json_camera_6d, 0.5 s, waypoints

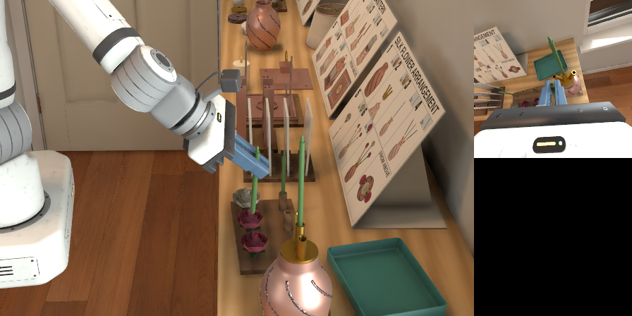R 33 12 1067, 71 53 47, -1 68 -73, 7. Base. Camera 1613, 0 -87 -50
{"arm": {"position": [0.033, 0.012, 1.067], "rotation": [0.707, -0.512, -0.487, -0.014, 0.679, -0.734], "gripper": 0.007}, "base": [0.000, 0.000, 0.000]}

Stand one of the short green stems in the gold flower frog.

{"arm": {"position": [0.091, 0.026, 0.983], "rotation": [0.661, -0.353, -0.662, -0.268, 0.713, -0.648], "gripper": 0.000}, "base": [0.000, 0.000, 0.000]}
